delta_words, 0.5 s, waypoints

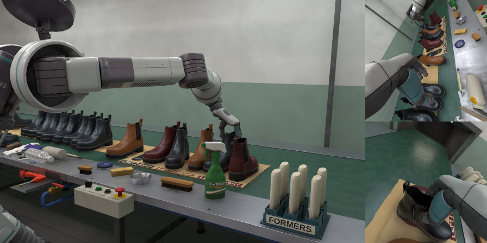R 242 361 1622, 1 100 10, 77 6 -63, 42, tips 21 25 153, 30 89 154, 5 87 154. L -691 191 1841, 2 96 26, -100 1 3, 60, tips 21 -17 153, 30 -98 155, 6 -98 154. Base. Camera 1253, 0 16 99, 100 -1 0

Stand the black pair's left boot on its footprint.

R right 2 up 88 near 20 tipnear 17 tipleft 12 close 16t503532491i500478494m501490497 L right 1 tipaway 0 open 1t500500500i500499500m500500500 B500500500
